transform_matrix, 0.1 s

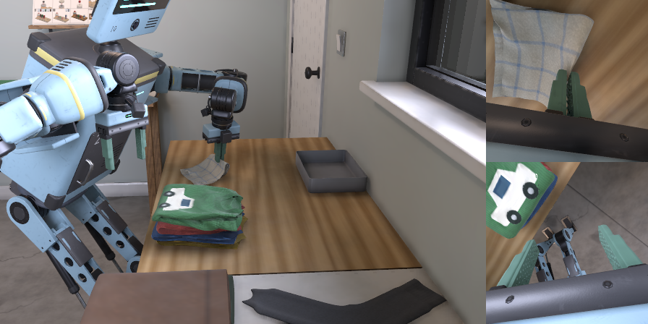R 341 -299 221, -1 -1 -100, -34 -94 1, 79. L 382 179 58, -13 12 -98, 69 73 0, 4. Base. Camera 920 -1174 602, -30 88 -36, 95 32 0
right matrix: 0.941 -0.339 -0.006 0.341 -0.339 -0.941 -0.006 -0.299 -0.004 0.008 -1.000 0.221; gripper: 0.079
left matrix: -0.716 0.685 -0.135 0.382 0.674 0.728 0.123 0.179 0.182 -0.003 -0.983 0.058; gripper: 0.004
base: 0.000 0.000 0.000

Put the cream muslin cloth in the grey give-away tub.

left matrix: -0.716 0.685 -0.135 0.380 0.674 0.729 0.123 0.177 0.182 -0.003 -0.983 0.064; gripper: 0.005
